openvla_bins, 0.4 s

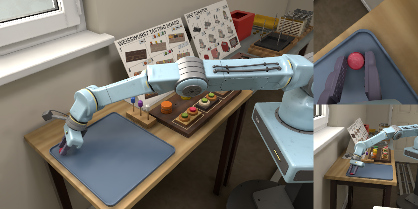R -321 139 890, -55 79 26, -40 -53 75, 28. Camera 647, 0 -82 -57

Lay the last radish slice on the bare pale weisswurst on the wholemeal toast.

128 126 127 128 128 128 88
